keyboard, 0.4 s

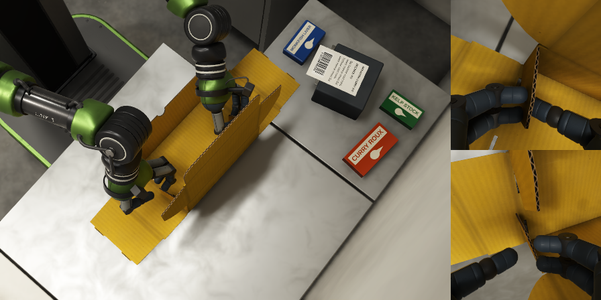R -129 1167 217, 37 93 -2, 69 -26 68, 16, tips 0 -17 129, 12 16 130, -12 17 130. L 35 1211 375, 41 85 -35, -40 -18 -90, 0, tips 0 8 129, 12 -7 129, -12 -9 130. Base. Camera 2030, 1 97 25, 100 -1 0

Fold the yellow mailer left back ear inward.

R> a58 r30 s21 i16 e39 l14 z24 thumb 0 -2 0 index 0 2 1 middle 0 2 2
